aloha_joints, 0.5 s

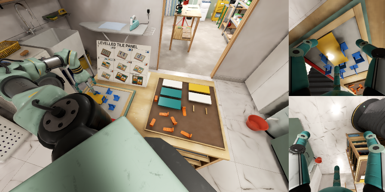R joints -9 101 12 114 -112 107 82, 345 -476 268, 0 0 -100, 0 100 0, 142, tips 0 -82 147, 71 41 147, -71 41 147. L joints 101 115 -116 81 -111 87 -24, 135 710 82, 6 -8 -99, 81 58 0, 109, tips 0 62 146, 54 -31 147, -54 -31 147. Torso joints 491. Base. Head 50 50. Camera 72 60 643, 42 49 -77, 76 -65 0
[1.756, 2.012, -2.024, 1.414, -1.941, 1.510, -0.426, 0.76, 0.000, 0.062, 0.146, 0.054, -0.031, 0.147, -0.054, -0.031, 0.147, -0.150, 1.769, 0.203, 1.998, -1.962, 1.860, 1.439, 1.00, 0.000, -0.082, 0.147, 0.071, 0.041, 0.147, -0.071, 0.041, 0.147, 0.491, 0.000, 0.000, 0.000, 0.865, 0.870]

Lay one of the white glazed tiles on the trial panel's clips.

[1.727, 2.013, -1.980, 1.424, -1.944, 1.537, -0.432, 0.77, 0.000, 0.062, 0.147, 0.055, -0.031, 0.147, -0.054, -0.031, 0.147, -0.150, 1.769, 0.203, 1.998, -1.962, 1.860, 1.439, 1.00, 0.000, -0.082, 0.147, 0.071, 0.041, 0.147, -0.071, 0.041, 0.147, 0.491, 0.000, 0.000, 0.000, 0.862, 0.870]
